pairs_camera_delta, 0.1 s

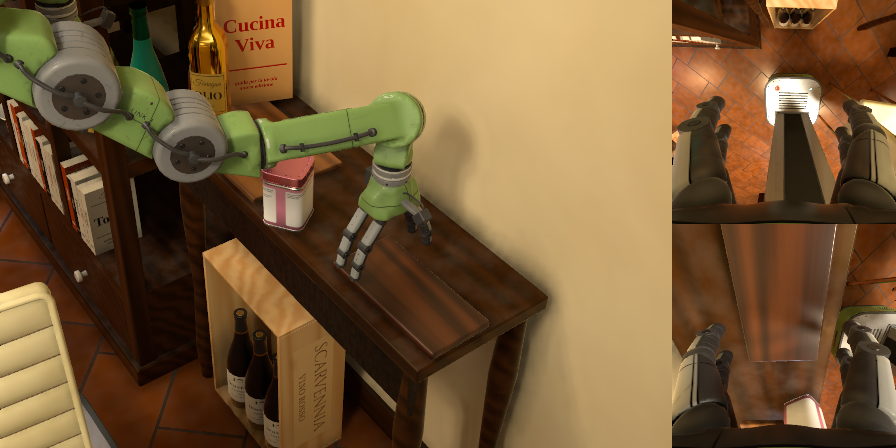R 79 41 1496, -3 76 65, -80 37 -47, 126, tips 18 -74 147, 18 74 147, -18 74 147, -18 -74 147. L -426 -202 1507, -3 76 65, 59 54 -60, 126, tips 18 74 147, 18 -74 147, -18 -74 147, -18 74 147. Camera 1057, 3 -76 -65

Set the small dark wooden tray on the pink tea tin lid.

R: position x=+0 y=+0 z=+0 rotation rx=-0.2 ry=+0.2 rz=-0.3 thumb thumb_x=+0 thumb_y=+0 thumb_z=+0 index index_x=+0 index_y=+0 index_z=+0 middle middle_x=+0 middle_y=+0 middle_z=+0 ring ring_x=+0 ring_y=+0 ring_z=+0 | L: rotation rx=+0.0 ry=+0.0 rz=+0.0
